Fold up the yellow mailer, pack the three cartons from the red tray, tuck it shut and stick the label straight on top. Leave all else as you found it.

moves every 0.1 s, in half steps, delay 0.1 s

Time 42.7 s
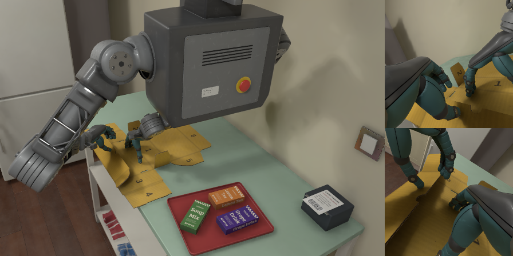C532 R447716527488599497446496584096t512486621i521603625m504603625r488604622e549649547 L425704528539583539486547413041t515482625i521425625m504426625r488425622e410640409

hold
hold
L527524507t500491499
L517510500
Rt509509502m501484502 L504496495512500496500t501491499
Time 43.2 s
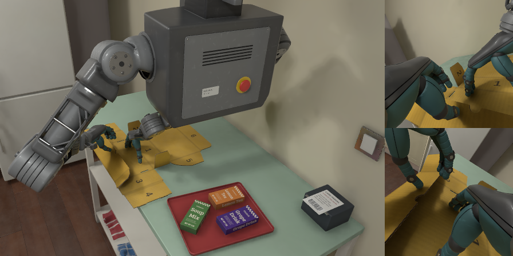C532 R448716527488599497445496584096t515486622i521603625m506602626r488604622e548649547 L426704527540583539486548413040t514481625i521425625m504426625r488425622e410640408

Rm500484502 L491482490
Rm499484502 L481478484508502501500e504492484
Rt505507501 L475480477507504503500t502498499e495486485
Rt504507501m498484502 L475486477505506504500t501501499e496488488
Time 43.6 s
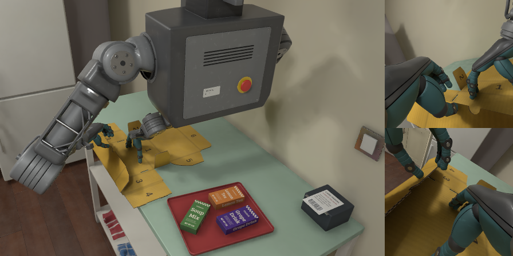C532 R448716527488599496445496583096t516487622i521603625m507603625r488604622e549649548 L422700525540581542484552416032t515473624i521425625m504426625r488425622e410638405

Rt504507501m498484502 L479490478503506503500t501503500e499492491
Rt503507501m497483502 L482494482503504503500t500505500e499494493
L483498482502504501500t500505501
Rm497483502 L487500484502504501500t500505501
